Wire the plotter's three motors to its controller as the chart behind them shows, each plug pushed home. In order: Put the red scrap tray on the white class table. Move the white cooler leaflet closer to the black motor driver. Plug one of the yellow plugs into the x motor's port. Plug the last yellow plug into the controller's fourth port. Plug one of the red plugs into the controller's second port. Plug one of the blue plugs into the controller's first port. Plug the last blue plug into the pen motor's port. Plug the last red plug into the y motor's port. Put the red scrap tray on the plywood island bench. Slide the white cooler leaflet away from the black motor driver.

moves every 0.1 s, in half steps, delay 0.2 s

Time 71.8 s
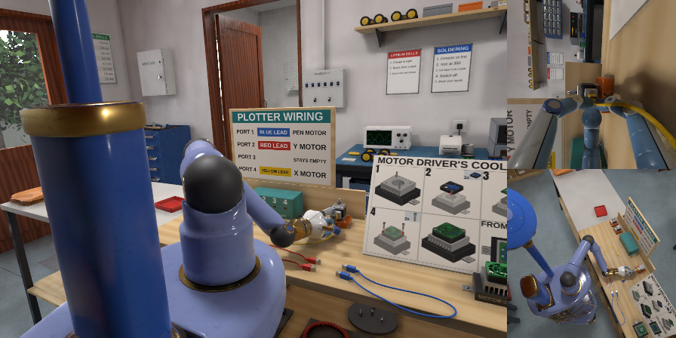C514 R560607502573514567461589524009t500495640i505511641m518490595e459540474

R510500524t500502498
R509498521t500503496
R510498524t500505495
R510498524t500508494
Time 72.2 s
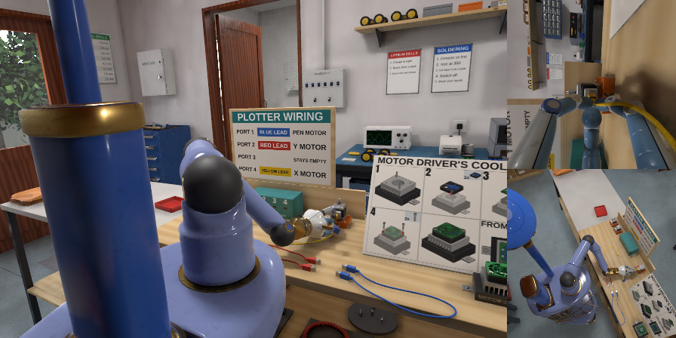C514 R560607503573514567461589524010t500493639i505510640m518490595e460539474

Rt500512492
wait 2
R505498518
R502498513
R498498506
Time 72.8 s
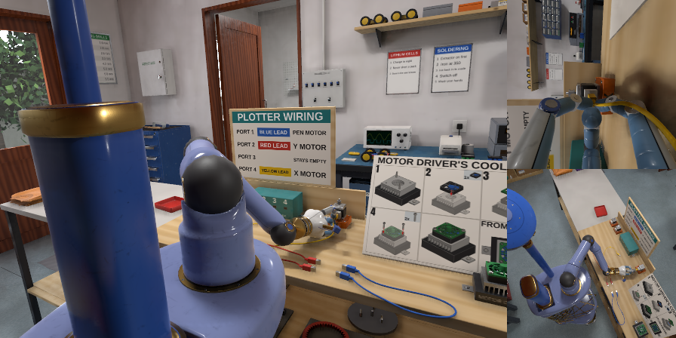C514 R561607504573515566461589524010t500494637i506511639m518490595e460539475

R496498501
R493498496
R491498493t500502501
Rt500505501
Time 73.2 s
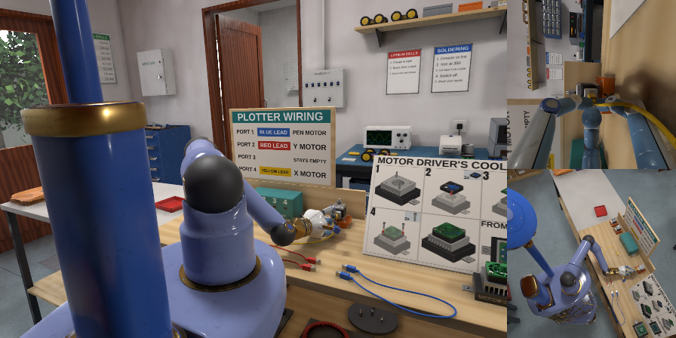C514 R560607504573514567461589524010t500494638i505511640m518490595e460539475

Rt500508498
Rt500511494
Rt500512492
Rt500496498i504501499
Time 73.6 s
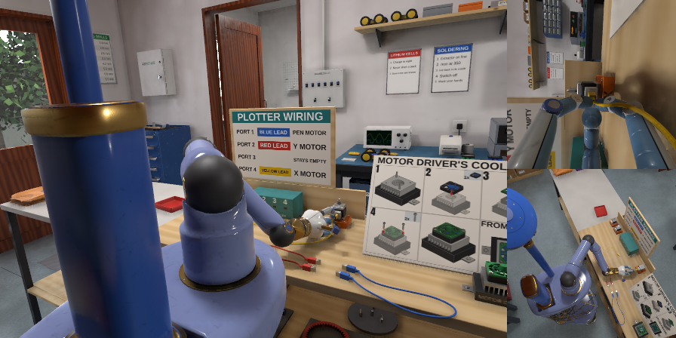C514 R559607503573514567461589524009t500494641i505510641m518490595e459539475

Rt500488501i509501499
Rt500488501i513497500
Rt500488500i516501503
Rt500490499i510501505
